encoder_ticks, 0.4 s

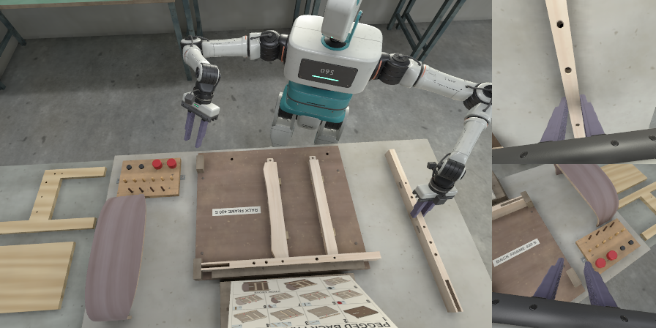R joints 80 75 -57 114 -108 96 53, 495 -417 1058, 47 -17 -86, -34 -94 0, 43. L joints 96 83 -110 101 -103 64 -136, 453 497 842, 24 9 -97, -38 93 -1, 25. Torso joints 346. Base. Camera 982 -70 1911, -46 -13 -88, -28 96 0
2958,2897,1402,3343,815,3136,2656,43,3135,2989,793,3197,879,2774,504,25,346,0,0,2048

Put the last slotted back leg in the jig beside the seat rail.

2958,2899,1403,3343,816,3135,2655,43,3157,3001,818,3213,890,2819,498,0,346,0,0,2048
